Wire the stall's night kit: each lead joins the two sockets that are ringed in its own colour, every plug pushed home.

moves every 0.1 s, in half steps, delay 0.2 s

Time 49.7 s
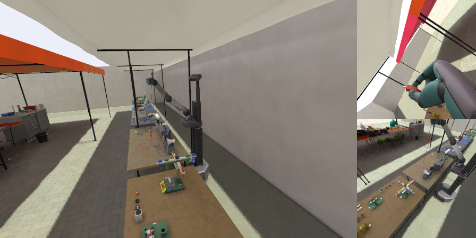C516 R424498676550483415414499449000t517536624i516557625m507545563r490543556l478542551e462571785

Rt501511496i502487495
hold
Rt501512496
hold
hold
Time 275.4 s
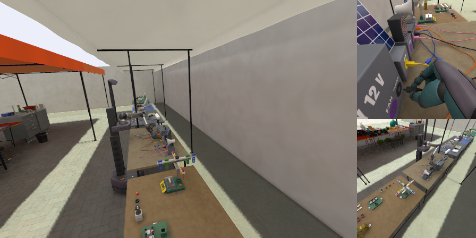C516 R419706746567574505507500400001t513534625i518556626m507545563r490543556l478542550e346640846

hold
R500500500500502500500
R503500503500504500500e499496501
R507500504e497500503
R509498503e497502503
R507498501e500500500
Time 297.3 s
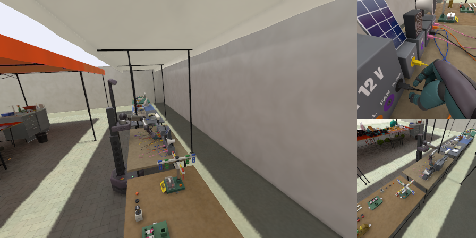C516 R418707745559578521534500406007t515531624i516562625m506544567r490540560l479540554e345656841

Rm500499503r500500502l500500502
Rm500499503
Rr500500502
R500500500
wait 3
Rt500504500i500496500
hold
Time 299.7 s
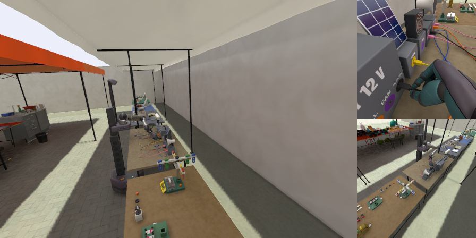C516 R419707746559578521533500406000t514537624i516554626m507544569r490540562l479540556e345656841

Rt502508498i501491497m500500498r499501498
R511498505501498499500l500501498
hold
Rm500501499
hold
hold
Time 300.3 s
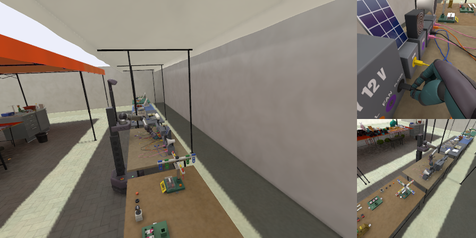C516 R420707746559578521533500406000t513538625i516554626m507543567r490542559l478541554e346655841

R512498508t503512496i502487496
Rt504518494i503482493m500500499r500500499l500500499
R513500510t504519493i504480492m500500498r500501498l500500498
R516502509t504519493r500501498
R516500509m500500498r500501498l500501498
R517498511
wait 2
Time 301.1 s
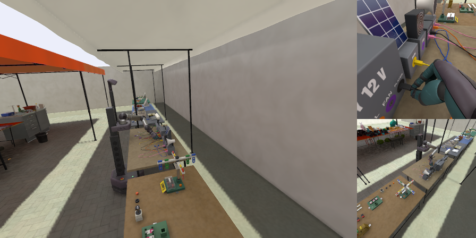C516 R420707746559578520533500406000t512539624i516553626m507544564r490543557l478542551e346655841

R512498508
R506498505t504513495i503487494m500500502r500499502l500499501
R500500503t503503498i500500499m500500506r500499504l501498505
R497500500t502496500i499507500m500501508r500499506l501497506
R496498499t502494500i499507499m500500506r500499504l501498506
Rt502494501i499506500m499501503
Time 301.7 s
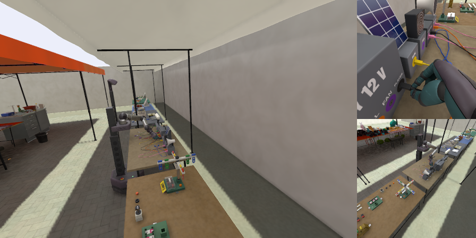C516 R419707746559578521533500406000t513538624i516555626m507544567r490542559l478540554e345655841

Rt501497500i499505499m499500502r500500502
Ri500502500r500500502l500500502
Ri500500501m500499501r500500502
Ri500499501m500499501r500500502
hold
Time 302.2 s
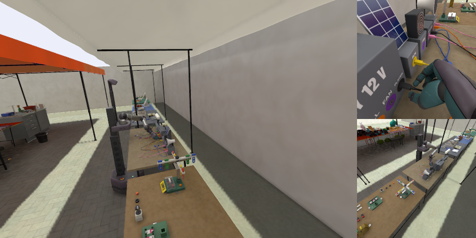C516 R419707746559578522534500406005t515533624i516561625m506545573r490541564l478539559e345656841

Rm500499501r500499501
Re513474498
Re527440498
Re538414492
Re541406486
Re539406479
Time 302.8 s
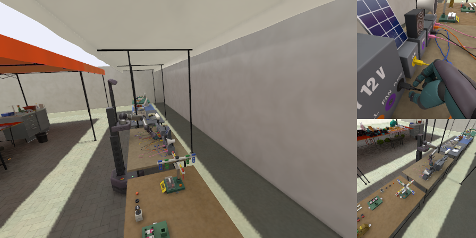C516 R419707746559578522534500406004t515533624i516560626m506543574r490540566l478539560e347652841

Re535410478
Re530420474
hold
hold
hold
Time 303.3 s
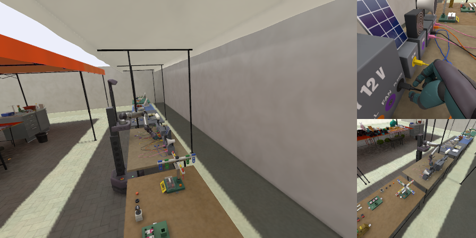C516 R419707746559577522534500406004t515533624i516560626m506543574r490540566l478539560e355633837

hold
Rt500496500i500504499
Rt499493500i499507499
Ri499507500
Rt500496500
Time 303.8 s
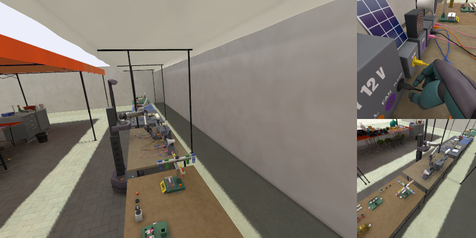C516 R419707746559578522534500406006t515531624i516562625m506543574r490540566l478539560e356630836

hold
R491488497
R483474495
R465456497
R448442503499500501500
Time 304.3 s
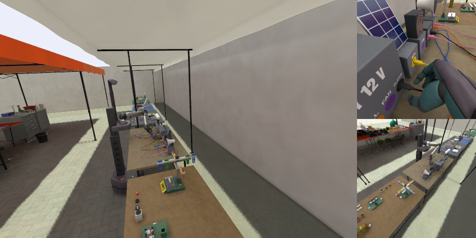C516 R419706746559578522534500406014t515526624i515567625m506543574r490540566l478539560e356630836

R424434516497502506500
R408434531497504509500
R402438540497504509500
R406448541497504509500
R422458533497502509500
